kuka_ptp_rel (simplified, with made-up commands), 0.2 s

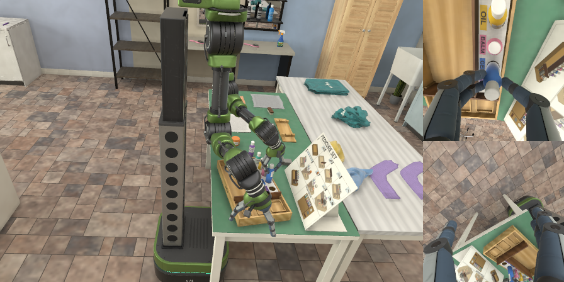R joints 80 0 111 31 -85 132, 208 -621 1075, 0 0 -100, -88 47 0, 126, tips 0 -75 146, 12 74 147, -12 74 147. L joints -60 12 76 -39 -76 -103, 376 -166 953, 0 -1 -100, 98 20 0, 23, tips 0 21 145, 12 -20 146, -12 -20 146. Torso joints 845. Base. Camera 10 -1308 1866, 4 83 -56, 100 -1 7

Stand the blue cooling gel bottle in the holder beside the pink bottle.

L: PTP_REL {A1 0.00, A2 0.16, A3 -0.95, A4 -0.13, A5 0.62, A6 0.51}
L: GRIP(8.6)
